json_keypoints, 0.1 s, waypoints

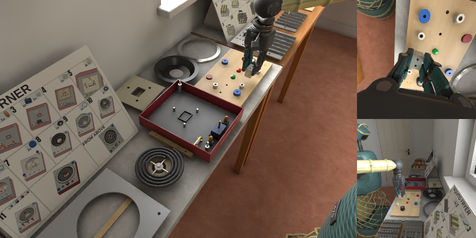R 570 -412 83, 0 0 -100, 99 -12 0, 26. Camera 355 396 664, 37 -57 -74, -83 -56 1
{"arm": {"points": [569.5, -412.3, 202.8, 547.2, -409.4, 82.7, 592.5, -414.9, 82.9]}}

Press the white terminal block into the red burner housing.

{"arm": {"points": [578.5, -387.9, 216.8, 559.4, -386.1, 96.9, 596.2, -390.5, 96.7]}}
